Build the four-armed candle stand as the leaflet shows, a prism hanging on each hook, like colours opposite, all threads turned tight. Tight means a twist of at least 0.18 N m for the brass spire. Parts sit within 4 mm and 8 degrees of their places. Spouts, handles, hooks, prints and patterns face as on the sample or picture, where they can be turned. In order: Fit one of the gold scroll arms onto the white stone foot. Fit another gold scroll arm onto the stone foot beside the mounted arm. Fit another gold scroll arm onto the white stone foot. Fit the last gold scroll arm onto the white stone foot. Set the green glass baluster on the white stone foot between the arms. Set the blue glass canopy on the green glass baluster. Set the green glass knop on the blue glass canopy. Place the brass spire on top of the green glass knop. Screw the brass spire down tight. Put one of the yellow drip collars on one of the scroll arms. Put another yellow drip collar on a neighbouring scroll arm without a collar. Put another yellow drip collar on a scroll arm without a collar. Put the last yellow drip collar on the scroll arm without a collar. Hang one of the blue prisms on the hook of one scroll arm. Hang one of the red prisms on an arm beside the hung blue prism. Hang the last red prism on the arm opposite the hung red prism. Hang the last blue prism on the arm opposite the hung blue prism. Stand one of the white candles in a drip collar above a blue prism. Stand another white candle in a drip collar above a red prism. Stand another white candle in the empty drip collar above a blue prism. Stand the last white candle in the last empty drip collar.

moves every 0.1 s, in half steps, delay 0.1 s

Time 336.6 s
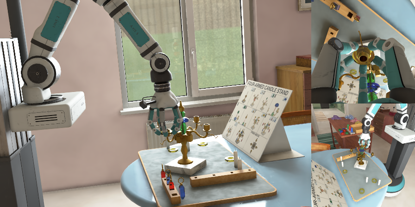C510 R506589601502600502521498598043t500471647i528491646m518524646r483524646l472491646e442446595

hold
Rt500503498i496502498m497497498r503496498l504502498
Rt500499500i499500500m500499500r500499500l501500500
Ri501500500m500501500r500501500l499500500
Rm500501500r500501500
Rt500499500i501500500m500501500r500501500l499500500
Rm501501500r499501500l499500500
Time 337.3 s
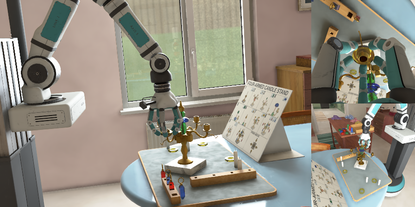C510 R506589600502600502521498598047t500469647i530490647m519526647r482526647l471490647e442446595

Rt500495500i504498500m503503500r497504500l496499500
Rm503503500r497503500
Ri503499500m501502500r498502500
Rm500501500l498499500
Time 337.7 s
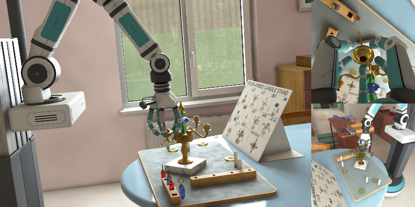C510 R506589601502600502521498598055t500464647i534489647m521529647r479529647l467489647e442446595

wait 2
R499476496t500499500i501500500m501501500r499501500l499500500
R503456495
R518454489
R540464481
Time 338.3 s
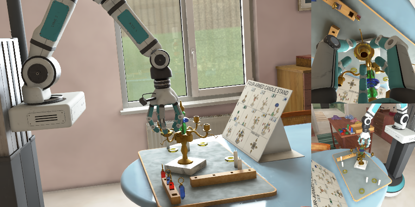C510 R507583600502600502521498598057t500464647i534489647m521530647r478530647l466489647e438444594

R565478473
R586490468
R598500468
R603506471500502500500
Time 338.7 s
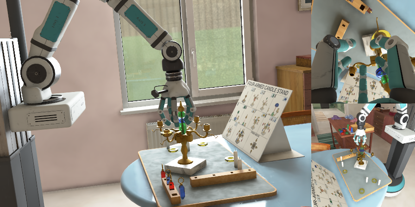C510 R520579595502600502521498598058t500463647i535489647m522530647r478530647l466489647e444447593

R606510479
R605510487500502500500
R597514500498504500500
R588520516498504500500
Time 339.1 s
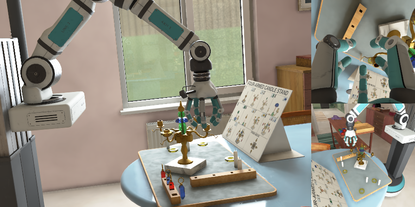C510 R544581590501600502523498597058t500463647i535489647m522530647r478530647l466489647e460458591

R581530539496506501500
R574538557496508501500
R560548569496508503500
R545556576496508503500
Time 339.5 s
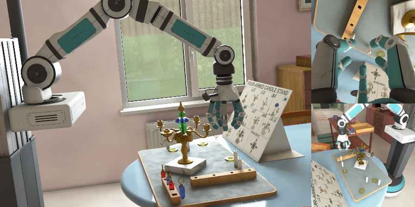C510 R564589600498600499528502596058t500463647i535489647m522530647r478530647l466489647e477479597

R530562582496508503500
R518564584496508503500
R505566582496506501500
R499568579498504500500
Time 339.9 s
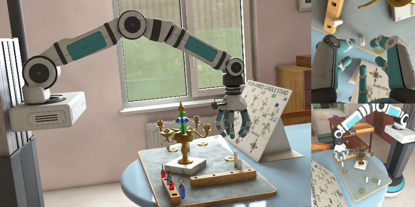C510 R570603618495600496533506594058t500463647i535489647m522530647r478530647l466489647e484496607

R493572570502498498500
R489576555505492495500
R489568534509488492500
R493556517509486492500
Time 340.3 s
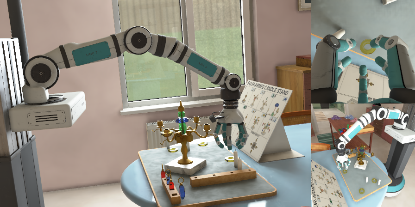C510 R569618631496600496532505595058t500463647i535489647m522530647r478530647l466489647e485505613

R497530507
R498508500502498498500
hold
hold
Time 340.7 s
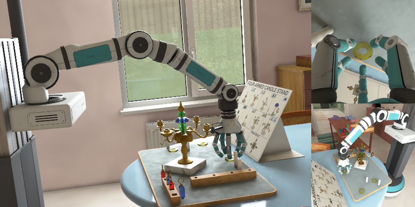C510 R569626634500600499526501597058t500463647i535489647m522530647r478530647l466489647e485508613

R498510498
R498522498502498500500
R498522498
R499516496
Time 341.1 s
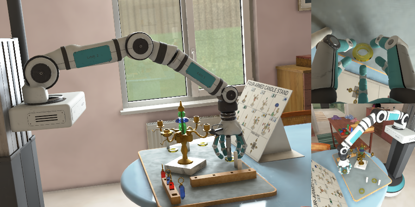C510 R569629634500600500525500597058t500463647i535489647m522530647r478530647l466489647e486510613

hold
R498502498
hold
Rl499499500
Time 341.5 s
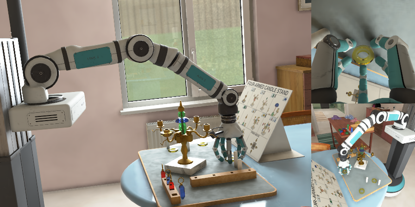C510 R569631634500600500525500597057t500464647i535489647m522530647r479530647l466489646e486512613

Rt500502500i498500500m499498500r501498500l501500500
Rt500505500i495501500m497496500r503496500l504501500
hold
Rt500506500i495502500m497496500r503496500l505502500
Rt500506500i495502500m497496500r503496500l505502500
Rt500506500i495502500m497496500r503496500l505502500
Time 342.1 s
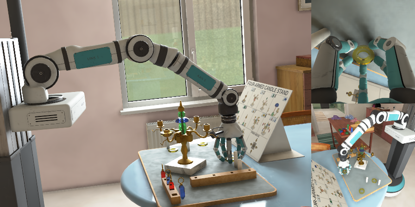C510 R569630634500600500525500597048t500468647i530490647m519526647r481526647l470490647e486512613

Rt500501500i499501500m499499500r501499500l501500500
Rt500504498i494502498m496495498r503495498l505501498
Rt500507496i490504495m493491495r506491495l510503495
hold
R498498498m494492496r506493496l509503496
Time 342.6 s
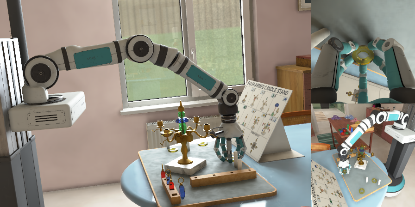C510 R569631634500600500525500597044t500471647i528491647m518524647r482524647l472491647e486512613

R496480499
R496458501
R492428501
R484410499
